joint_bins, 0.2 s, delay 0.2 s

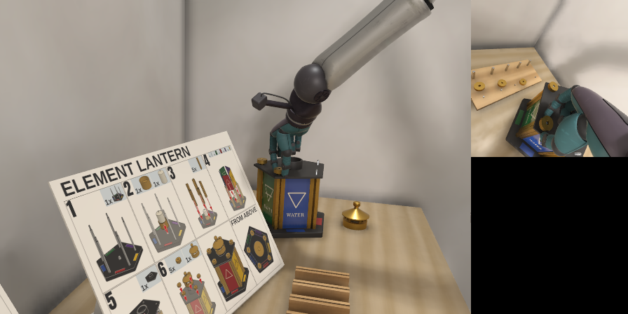R joints 16 27 7 107 -59 38 99, 533 -164 964, 0 0 -100, 45 -89 0, 15, tips 11 27 124, 19 68 125, 6 45 70, -10 42 61, -22 40 55. Torso joints 684. Base. Camera 432 821 1255, 20 -94 -26, -98 -21 3

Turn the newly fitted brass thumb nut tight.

128 128 128 128 128 128 128 0 131 132 128 126 124 127 128 128 128 128 128 128 128 128 128 128 128 128 128
